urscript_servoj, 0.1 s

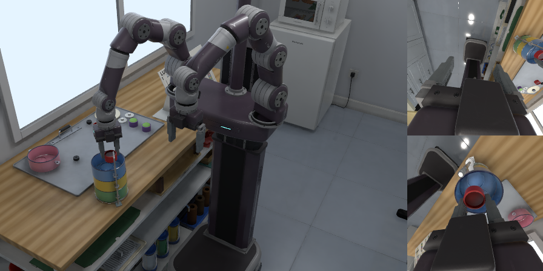R joints 15 20 37 96 0 26 -69, 408 -280 204, 0 0 -100, 81 -58 0, 44. L joints -21 10 16 98 0 56 21, 410 57 387, 0 0 -100, 0 -100 0, 94. Torso joints 878. Base. Camera 1352 652 1174, -72 -41 -56, -51 86 4
servoj([0.2562, 0.3561, 0.6497, 1.6783, 0.0065, 0.4601, -1.2107]) # right
rq_move(135) # right
servoj([-0.3593, 0.1797, 0.2743, 1.7167, -0.0005, 0.9717, 0.3596]) # left
rq_move(0) # left
set_torso([0.878])
set_base([0.000, 0.000, 0.0000])

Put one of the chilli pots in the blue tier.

servoj([0.2326, 0.4159, 0.6485, 1.6288, 0.0071, 0.4510, -1.1884]) # right
rq_move(151) # right
servoj([-0.3593, 0.1810, 0.2741, 1.7154, -0.0005, 0.9722, 0.3596]) # left
set_base([0.000, 0.000, -0.0001])
